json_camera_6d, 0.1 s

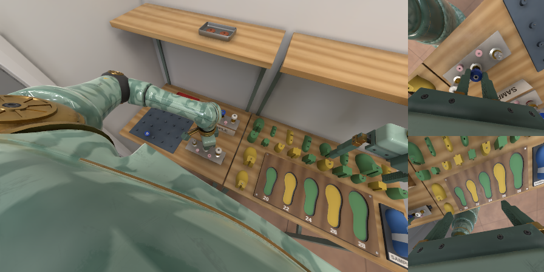R 402 75 348, 0 51 86, 84 46 -27, 110. L 10 39 615, 0 51 86, -21 -84 50, 25. Base. Head 32 59. Camera 630, 0 -51 -86
{"right": {"position": [0.402, 0.075, 0.348], "rotation": [0.537, -0.724, 0.432, 0.843, 0.462, -0.275], "gripper": 0.110}, "left": {"position": [0.010, 0.039, 0.615], "rotation": [-0.978, 0.178, -0.110, -0.209, -0.840, 0.500], "gripper": 0.025}, "base": [0.000, 0.000, 0.000], "head": [0.566, 1.034]}

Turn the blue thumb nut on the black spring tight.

{"right": {"position": [0.402, 0.075, 0.348], "rotation": [0.537, -0.725, 0.431, 0.843, 0.462, -0.275], "gripper": 0.110}, "left": {"position": [0.010, 0.039, 0.614], "rotation": [-0.996, 0.074, -0.048, -0.088, -0.856, 0.510], "gripper": 0.019}, "base": [0.000, 0.000, 0.000], "head": [0.566, 1.034]}
